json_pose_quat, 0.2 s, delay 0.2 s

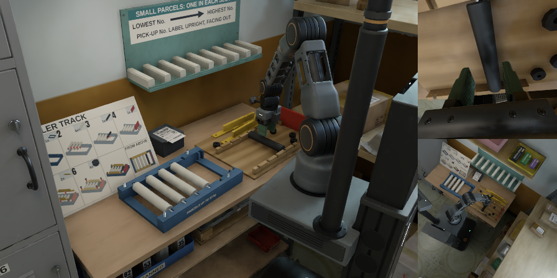R 383 -243 88, 0 1 -100, -12 -99 -1, 45. Base. Camera -284 970 852, 54 -67 -51, -78 -63 1
{"arm": {"position": [0.383, -0.243, 0.088], "rotation": [0.004, -0.998, 0.061, -0.001], "gripper": 0.045}, "base": [0.000, 0.000, 0.000]}

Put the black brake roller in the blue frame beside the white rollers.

{"arm": {"position": [0.382, -0.246, 0.077], "rotation": [0.002, -0.998, 0.061, -0.001]}}
